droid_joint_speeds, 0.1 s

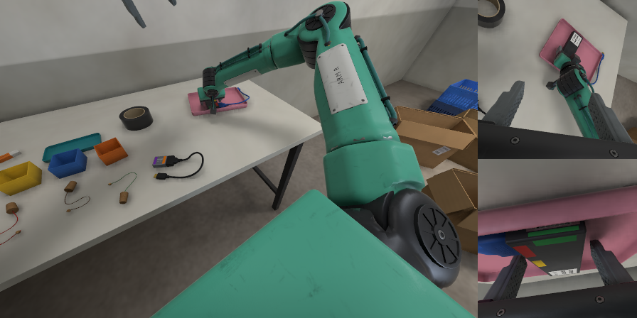R joints -61 144 38 82 71 -41 77, 813 -387 25, 65 -24 -72, 32 95 -3, 78. L joints 122 -5 -78 59 92 -84 -103, 629 -192 382, 50 -31 -81, 3 -93 38, 78. Torso joints 430. Camera 120 -49 421, 55 -40 -73, -59 -81 0

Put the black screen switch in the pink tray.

[0.06, -0.02, 0.00, 0.07, 0.01, -0.04, 0.00, 0.29, 0.00, 0.00, 0.00, 0.00, 0.00, 0.00, 0.00, 0.29, 0.000]
